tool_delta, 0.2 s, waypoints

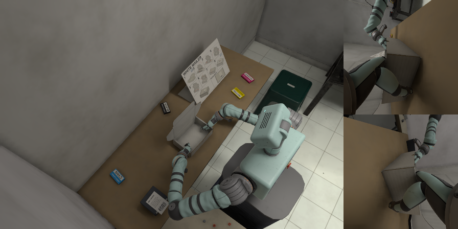R 140 1516 814, -49 84 23, -63 -15 -76, 45, tips 13 11 104, 18 68 105, 3 69 105. L -15 1515 643, -30 83 47, -70 14 -70, 44, tips 12 -11 105, 18 -68 105, 3 -68 105. Base. Camera 1542, -5 86 52, 100 6 0

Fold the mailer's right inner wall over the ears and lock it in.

R500501500500500499499t500500500i500500500m500500500 L500500500500500500501t500500500i500500500m500500500 B500500499
